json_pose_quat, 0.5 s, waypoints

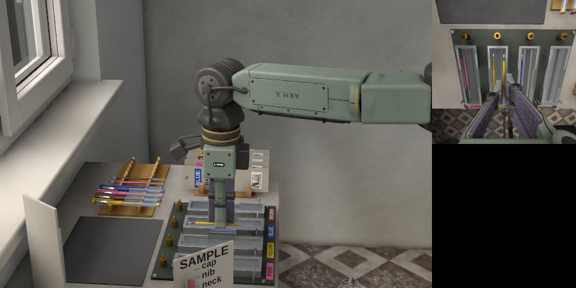R 612 306 55, 0 0 -100, 21 -98 0, 3. Base. Camera 313 1298 633, 27 -88 -39, -96 -30 0
{"arm": {"position": [0.612, 0.306, 0.055], "rotation": [0.001, 0.995, 0.104, 0.000], "gripper": 0.003}, "base": [0.000, 0.000, 0.000]}

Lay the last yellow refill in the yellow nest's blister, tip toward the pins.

{"arm": {"position": [0.611, 0.308, 0.035], "rotation": [-0.001, 0.995, 0.104, 0.000], "gripper": 0.000}}
